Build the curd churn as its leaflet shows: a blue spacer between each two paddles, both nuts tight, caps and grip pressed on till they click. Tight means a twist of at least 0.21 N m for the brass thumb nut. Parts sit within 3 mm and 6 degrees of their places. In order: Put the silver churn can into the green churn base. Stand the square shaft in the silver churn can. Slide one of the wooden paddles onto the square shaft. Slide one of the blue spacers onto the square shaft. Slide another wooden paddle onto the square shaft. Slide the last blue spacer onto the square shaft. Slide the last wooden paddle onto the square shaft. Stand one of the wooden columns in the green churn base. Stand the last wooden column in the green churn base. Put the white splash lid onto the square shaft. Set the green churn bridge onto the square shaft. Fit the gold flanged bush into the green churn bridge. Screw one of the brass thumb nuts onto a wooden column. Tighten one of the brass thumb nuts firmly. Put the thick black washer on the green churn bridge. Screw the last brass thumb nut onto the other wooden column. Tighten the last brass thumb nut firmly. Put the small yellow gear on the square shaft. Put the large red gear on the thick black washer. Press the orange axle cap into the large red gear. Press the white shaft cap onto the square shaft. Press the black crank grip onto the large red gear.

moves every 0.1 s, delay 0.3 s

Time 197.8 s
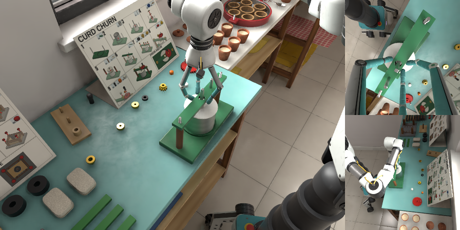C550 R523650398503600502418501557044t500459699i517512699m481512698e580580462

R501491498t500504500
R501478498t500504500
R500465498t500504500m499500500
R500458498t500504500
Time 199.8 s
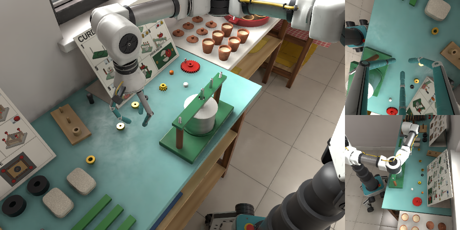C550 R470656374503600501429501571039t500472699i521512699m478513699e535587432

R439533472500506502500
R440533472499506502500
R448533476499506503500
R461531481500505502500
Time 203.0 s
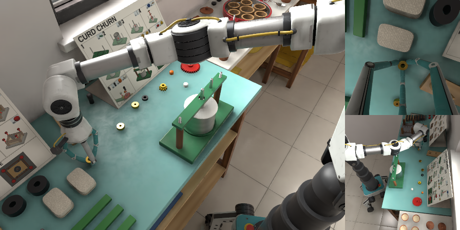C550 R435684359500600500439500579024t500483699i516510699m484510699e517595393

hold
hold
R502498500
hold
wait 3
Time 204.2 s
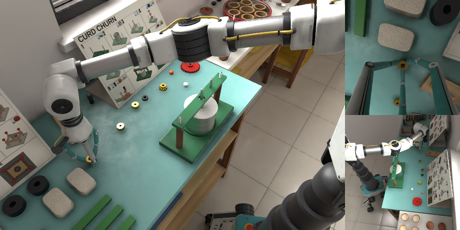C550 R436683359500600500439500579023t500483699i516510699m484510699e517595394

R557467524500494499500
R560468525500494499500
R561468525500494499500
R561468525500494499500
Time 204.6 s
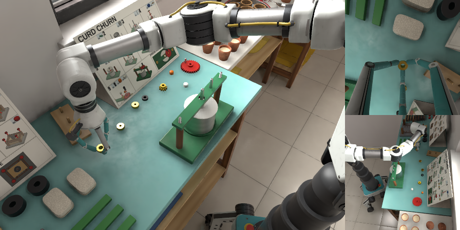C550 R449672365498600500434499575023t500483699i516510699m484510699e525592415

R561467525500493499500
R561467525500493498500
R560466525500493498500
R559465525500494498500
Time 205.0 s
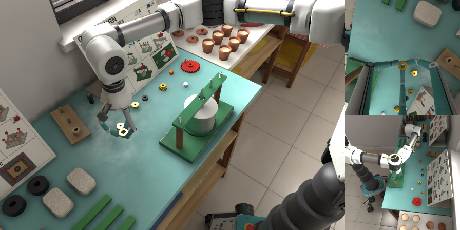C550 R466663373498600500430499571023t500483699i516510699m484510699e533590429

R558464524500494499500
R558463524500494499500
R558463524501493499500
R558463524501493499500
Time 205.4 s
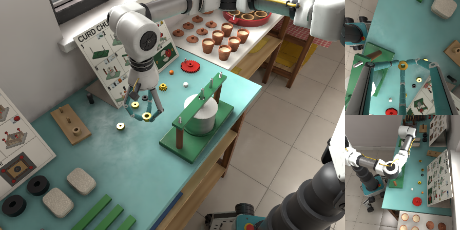C550 R487652382499600500424499565023t500483699i516510699m484510699e549584446

R558464524500493499500
R559468524500493499500
R558473524500494498500
R551481520500495498500
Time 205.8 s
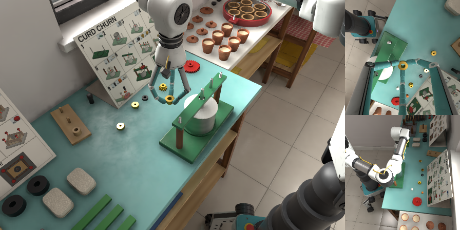C550 R503642389498600500420498560023t500483699i516510699m484510699e560580453

R541488516500496499500
R527494510t500515495i479488491m521487491
hold
hold
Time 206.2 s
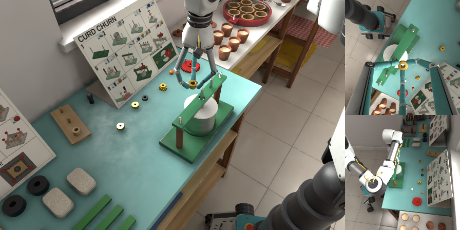C550 R521634397499600500416499554023t500483699i516510699m484510699e580575462

R501499499501500499500
hold
hold
hold
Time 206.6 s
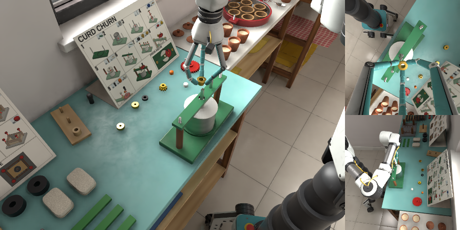C550 R525633399499600500415499553023t500483699i516510699m484509699e584574463

hold
hold
R501499498
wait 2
R501499497
R502499495
R503499493
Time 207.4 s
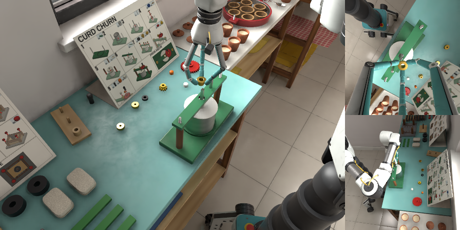C550 R525633399500600500415500553023t500483699i516510699m484509699e583574463

R504500492499500500500
R504500492
R504501492
R503502493
R502504495
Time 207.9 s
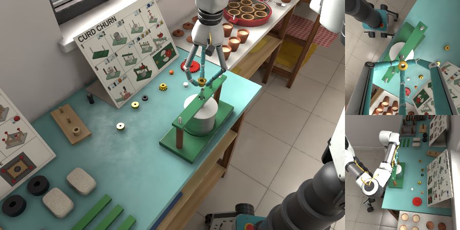C550 R525634397500600500415500553023t500483699i516510699m484509699e583574463

R501505497
R501506498
R501506498
R501506498
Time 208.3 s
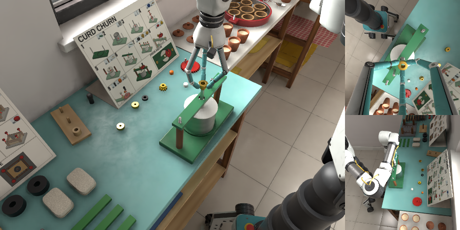C550 R526635395500600499415500553023t500483699i516510699m484509699e582575463

R501506498
R501507499
R501507499t500515496i480487492m522488491
R501507499
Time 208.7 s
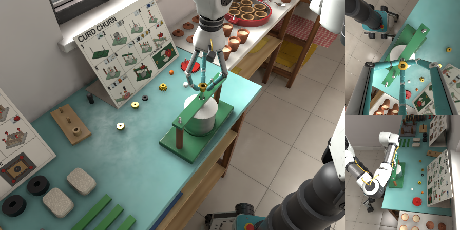C550 R526637395500600499415500553023t500483699i516510699m484509699e582576463

R501506499
R501506498
R501506498
R501507498
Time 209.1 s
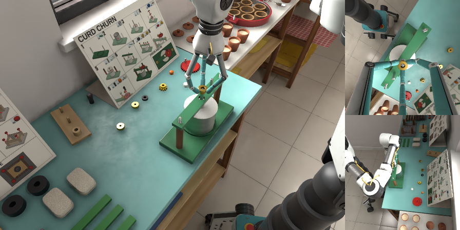C550 R526639395500600499415500553023t500483699i516509699m484510699e583576463

R501507499
R501507499i478489491
R501505499
hold
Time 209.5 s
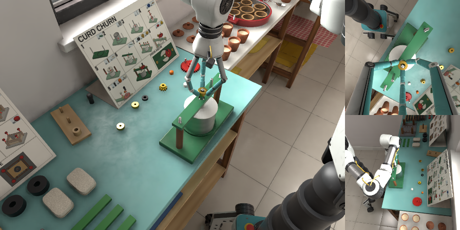C550 R526642395500600499415500553023t500483699i516509699m484510699e583577463

hold
hold
hold
hold
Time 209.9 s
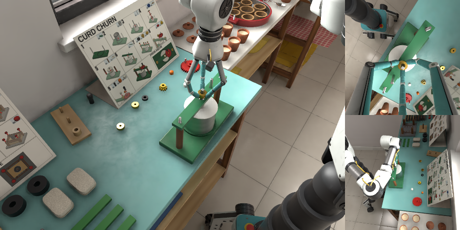C550 R526644395500600499415500553023t500483699i516509699m484510699e583577463

hold
R501500499
R501501499501500499500
R501502499
R500503499
hold
R501502499
R501502499
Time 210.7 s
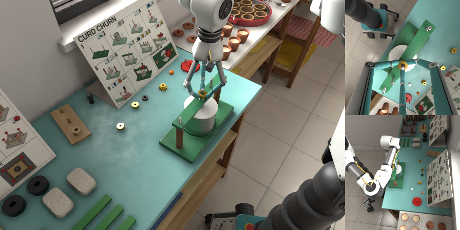C550 R526645395500600500415500553023t500483699i516509699m484510699e583578463

R501503499m521487491
R501504499
R501504499
R501499499t500516495i481489493
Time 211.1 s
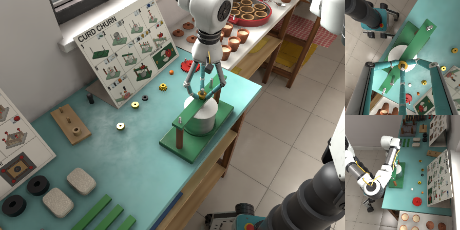C550 R526646395501600500415501553023t500483699i516509699m484509699e583578463

hold
hold
hold
hold
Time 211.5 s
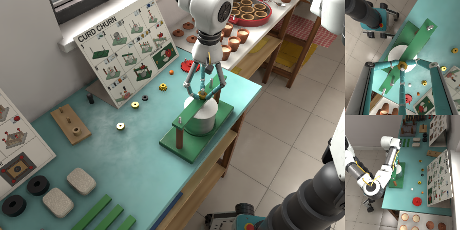C550 R526646395501600500415500553023t500483699i515509698m483509699e583578463

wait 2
R501498499
R501496499
R500496499
R500496498
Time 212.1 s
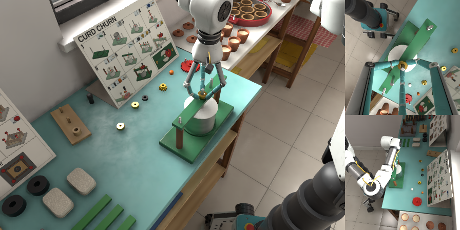C550 R526646396501600500415501553023t500483699i516509699m484509699e583578463

R500497498
Ri480487492m522488491
R501500499
R501501499
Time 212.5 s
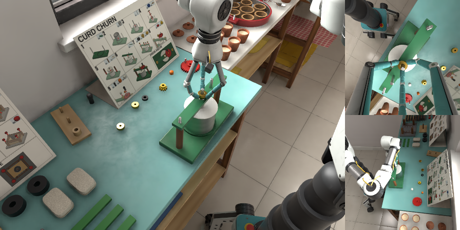C550 R526645396501600500415501553023t500483699i516509699m484509699e583578463

R501502499
R501502499
R501502499
R501503499
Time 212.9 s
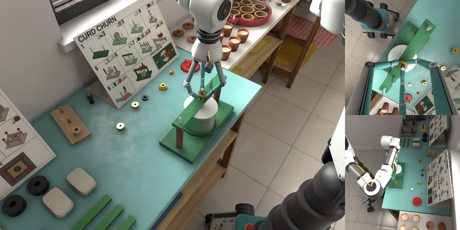C550 R526646396501600500415501553023t500483699i516509699m484509699e583578463

R501504498
hold
R500498499i480489493
hold
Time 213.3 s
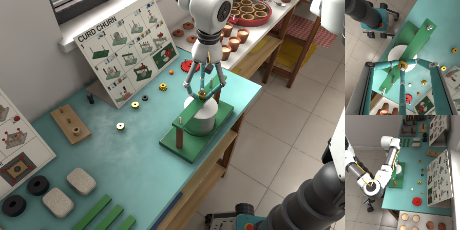C550 R526646396501600500415500553023t500483699i516509699m484509699e583578463

R500498499
hold
hold
hold
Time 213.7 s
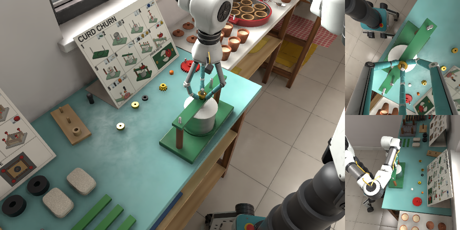C550 R526646396501600500415500553023t500483699i516509699m484509699e583578463

R501498498
R501497498
R501496498
R501496498
Ri479489492m520486492
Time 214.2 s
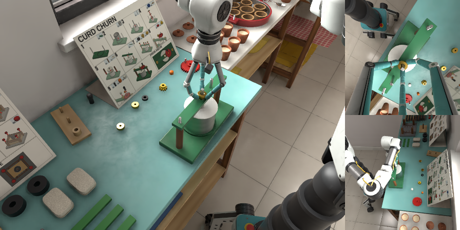C550 R526646396501600500415501553023t500483699i516509699m484510699e583578462

hold
R501500499
R501501499m521488491
R501502499
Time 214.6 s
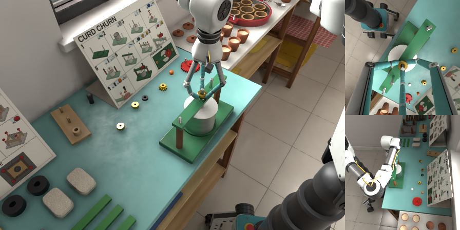C550 R526645395501600500415500553024t500483699i516509699m484509699e583578462

R501502498
R501502498
R501503498
hold
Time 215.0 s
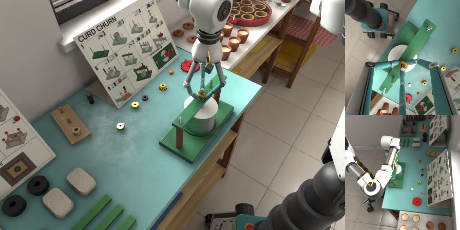C550 R526646396501600500415501553023t500483699i516510699m484509699e583578462

R501499499
hold
hold
hold
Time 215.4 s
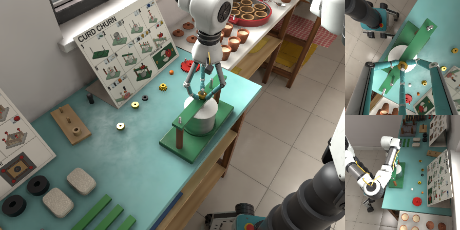C550 R526646395501600500415500553023t500483699i515509699m483509699e583578462

hold
Ri481488493m522488491
hold
R501498498
R501496498
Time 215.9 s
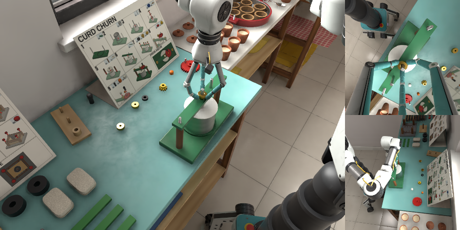C550 R526646395501600500415500553023t500483699i515509699m483509699e583578463

R500496498
R500496498
hold
hold
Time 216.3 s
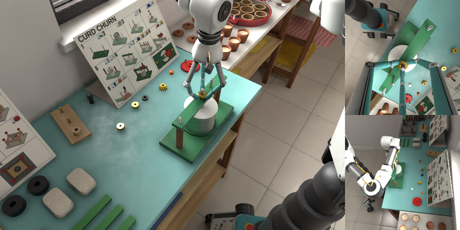C550 R526646395501600500415501553024t500483699i516509699m484509699e583578462

R501500499
R501501499
R501502499
R501502499i479488492
R501502499
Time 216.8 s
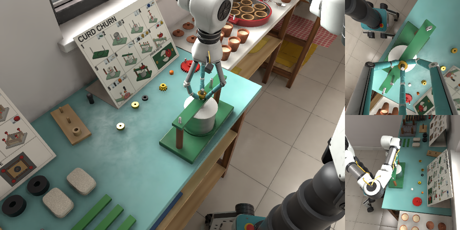C550 R526645395501600500415500553024t500483699i516509699m484510699e582578462

R501503498
R501503498
R501499499
hold
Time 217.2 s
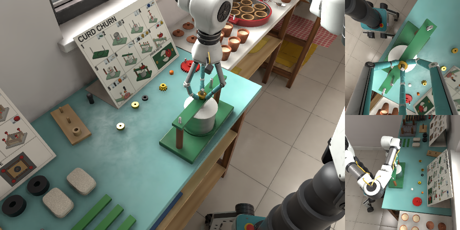C550 R526646395501600500415500553023t500483699i516509699m484510699e583578462

hold
hold
hold
hold
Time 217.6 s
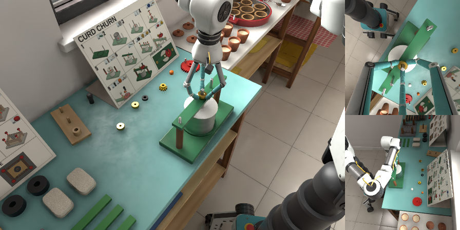C550 R526646395501600500415500553023t500483699i516509699m484509699e583578462

R500499498
R500498498
R500496498
hold
R500496499
hold
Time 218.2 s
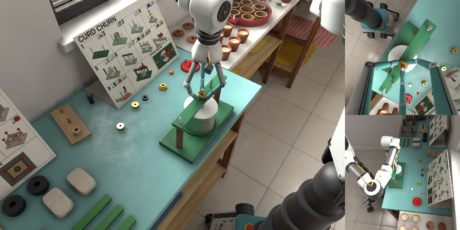C550 R526646395501600500415501553023t500483699i516509699m484509699e582578462

R501499499
hold
R501501498
R501502498
R501502498i479489492m520487492
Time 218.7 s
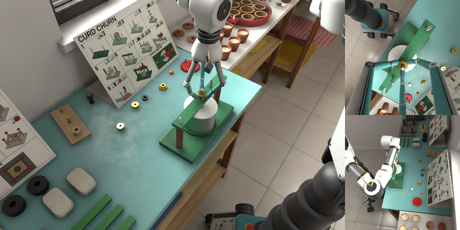C550 R526645395501600500415501553023t500483699i516509699m484509699e582578462

R501502499
R501503499
hold
R500503499
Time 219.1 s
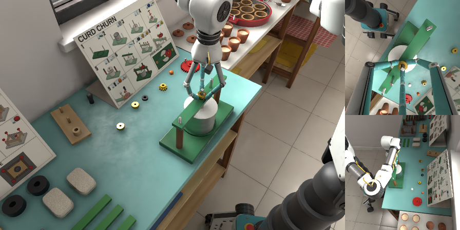C550 R526646395501600500415501553023t500483699i516509699m484509699e582578462

R500499499
hold
hold
R501499499
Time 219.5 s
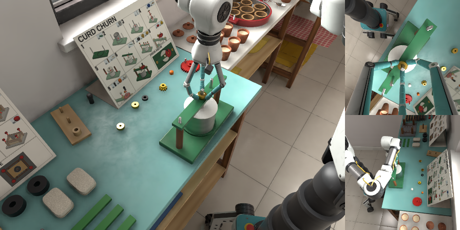C550 R526646395501600500415500553023t500483699i516509699m483509699e582579462

hold
hold
Rm522489492
R501497498
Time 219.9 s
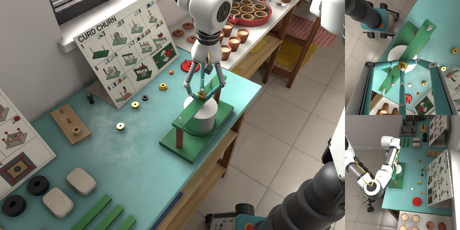C550 R526646395501600500415501553023t500483699i516509699m483509699e582579462

R501496499
R501495499
R501496500
R501498500
